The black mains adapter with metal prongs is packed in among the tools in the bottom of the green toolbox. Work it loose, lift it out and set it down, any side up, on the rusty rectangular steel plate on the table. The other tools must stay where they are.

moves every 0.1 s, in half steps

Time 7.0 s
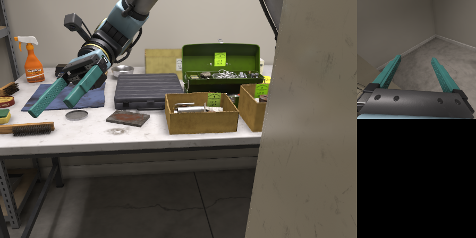C525 R449549362475530408414537536080e526473388

R500498500
R500500508503504500500
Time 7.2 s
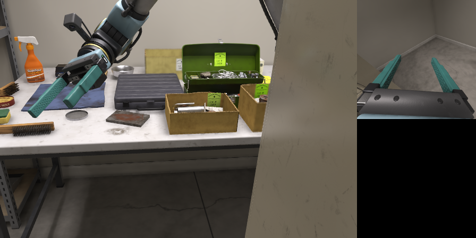C525 R449549362474530408415537536080e526473388

R500502521504508502500
R501504540508514503500
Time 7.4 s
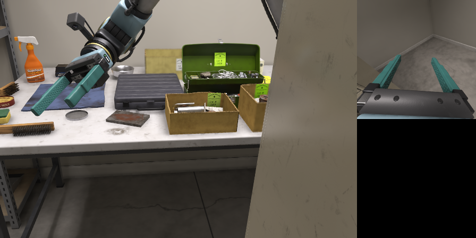C525 R449550364472532409415536539080e527473388

R502506555513520502500
R502506568515526502500
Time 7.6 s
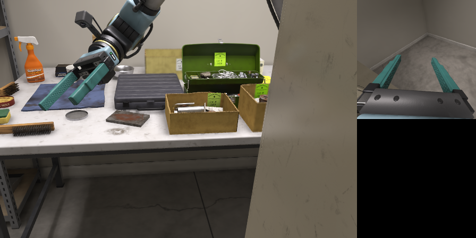C525 R449550370465535413418534547080e530471389

R502508579517528501500
R504508585518530499500
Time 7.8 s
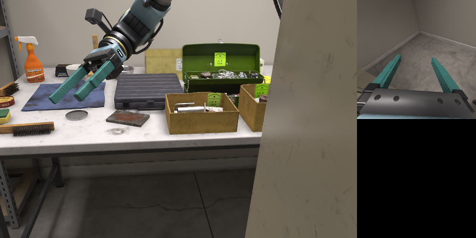C525 R449552381454542422425529560080e534470389

R507510591518532499500
R510510591517532498500
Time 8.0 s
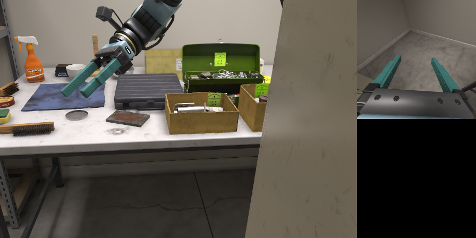C525 R450553391445547431433525570080e538468390

R513510591517532495500
R517510593517532495500
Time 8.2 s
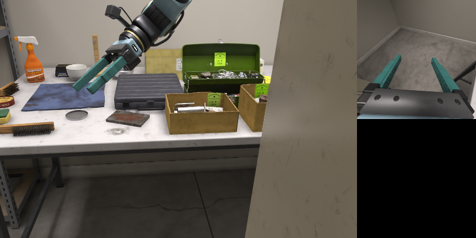C525 R452554401438552441443522579080e542467390

R518508594517532495500
R521510597516532494500
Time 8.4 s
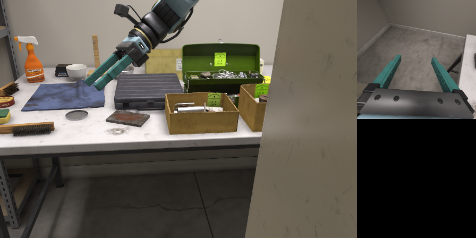C525 R454555411432556452453518587080e545465391

R524510597513534494500
R528510599512534492500
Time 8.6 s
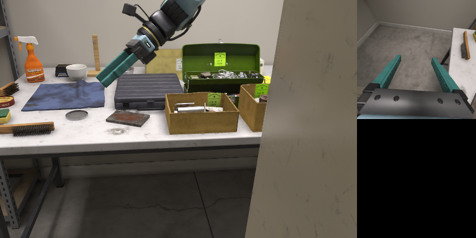C525 R456556422429560463465515593080e548465391

R531508599510534491500
R533508597510534491500
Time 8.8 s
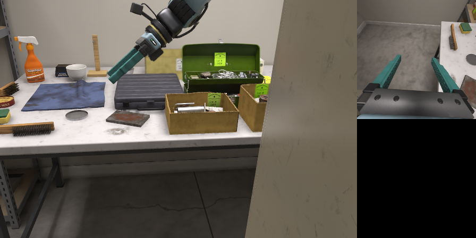C525 R460557433427563475478513597080e550464391

R538510598510534491500e507498499
R539510597509534489500
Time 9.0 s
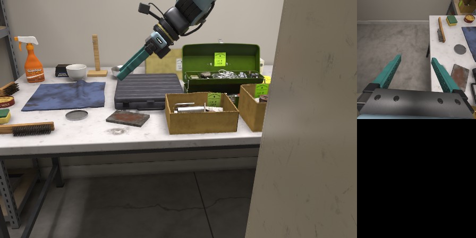C525 R464559444427567486490510599080e551464392

R541510595506534489500
R546508599505534490500
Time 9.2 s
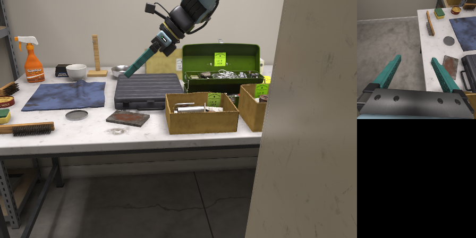C525 R468559452428569494500508600080e551464392

R549508596505534490500
R552510593505536490500
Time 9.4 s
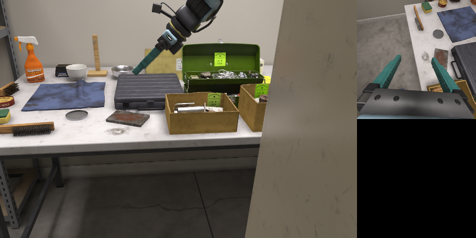C525 R473561462430571504513507599080e551464393

R555510593505536490500
R556510592503536492500
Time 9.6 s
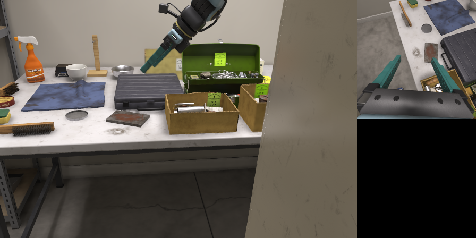C525 R480562475435574517530504595080e550465395

R561510591502536493500
R562512587502536493500
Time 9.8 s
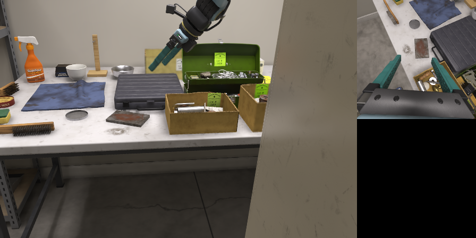C525 R485563482439575523540504592080e548465397

R564512585500536492500
R565516584499536493500
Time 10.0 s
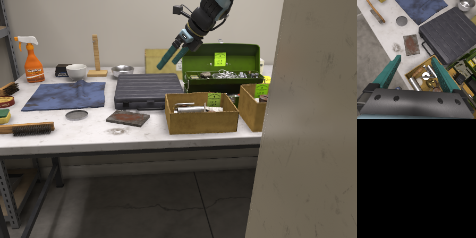C525 R494565494446578533555502584080e546467399

R567516583500536494500e466518525
R570518580500536494500e465520527
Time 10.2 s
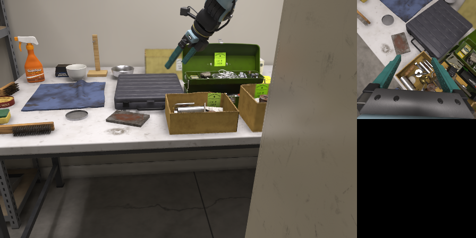C525 R500566501451578538563502578080e542468402

R571520576499536496500e467522532
R576524575500536497500e468524537
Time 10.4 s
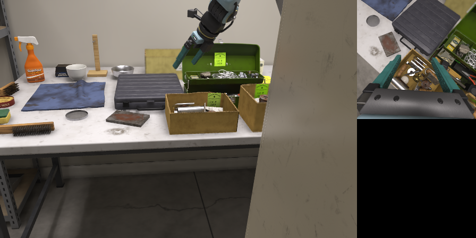C525 R507569509457579544573501569080e539471405

R577526573500536497500
R576530569500536497500
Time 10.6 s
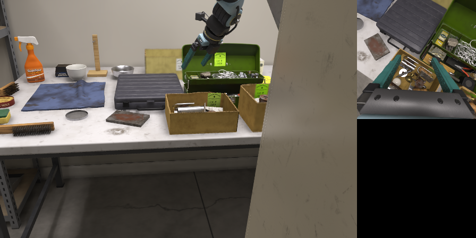C525 R515572517464580549581501558080e535474410

R578534565500536497500
R572536559500534500500
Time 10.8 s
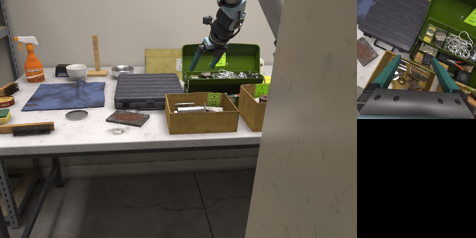C525 R526577526474580553590500544080e533477415

R563534548500530500500
R548528535501522499500
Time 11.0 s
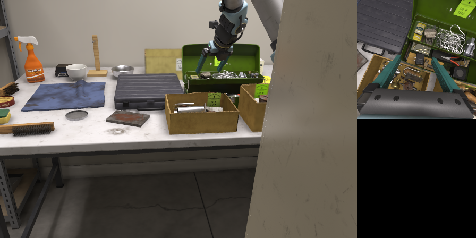C525 R532581531479580556594500534080e531481420

R534518523501514499500
R519510512500508500500
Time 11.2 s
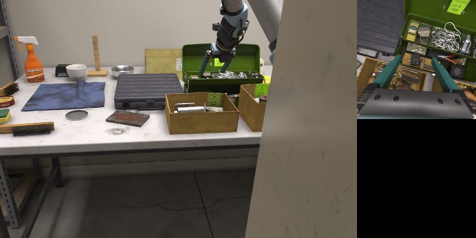C525 R535582533482580557595500530080e530483423

hold
hold
hold
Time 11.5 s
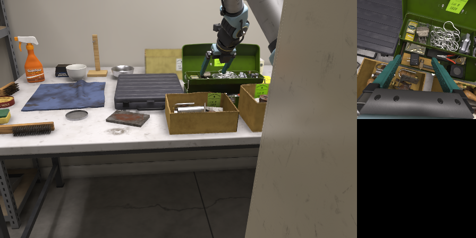C525 R536583533482580557596500529080e530483424

R501498499
R500502500500500500478
R497512508
